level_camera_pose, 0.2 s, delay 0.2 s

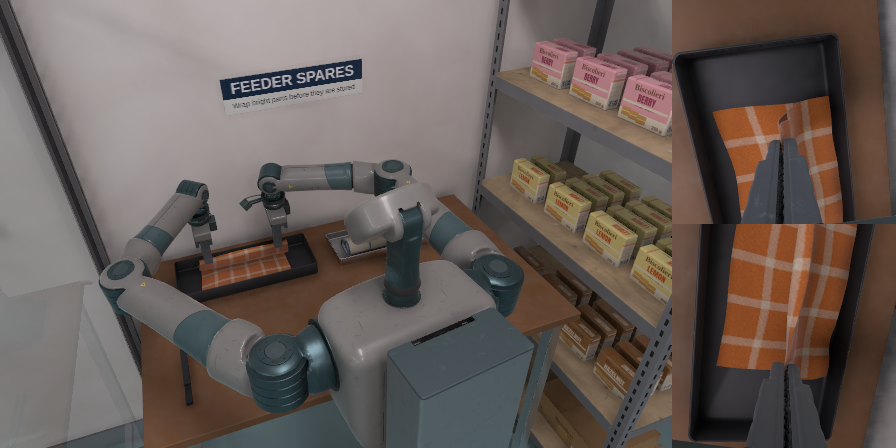R -226 933 1267, -6 98 17, -31 -18 94, 2. L -433 933 1197, -6 98 17, -31 -18 93, 2. Base. Camera 1024, -3 57 82, 100 4 0
R443733567494598517469482594002 L392733549494598517469482593002 B500500500

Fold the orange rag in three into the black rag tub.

R447747556496599512469487594003 L395747538496599512468488594003
